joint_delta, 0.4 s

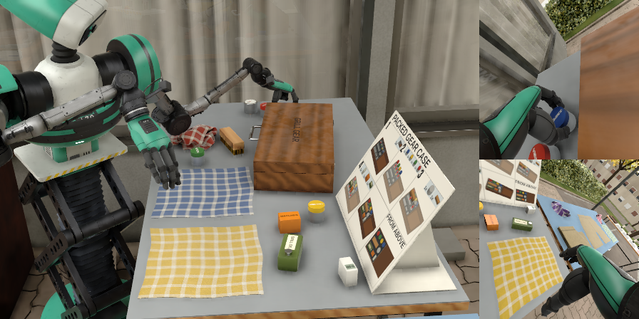R joints 100 26 -77 111 -120 97 -101, 483 7 1044, 0 0 -100, 100 0 0, 96, tips 15 -12 123, 21 106 124, 4 106 125, -13 107 122, -28 104 102. L joints -10 26 85 95 24 -75 -1, 98 783 859, 3 9 -100, -30 -95 -10, 37, tips 15 -19 124, 24 -70 125, 6 -72 125, -10 -43 56, -22 -42 51. Torso joints 234. Base. Camera 1546 -617 1702, -69 56 -46, 64 77 -3

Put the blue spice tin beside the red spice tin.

L500500500500500500500504t500502500i500497500m500497500r500500500l500500500 B500500500
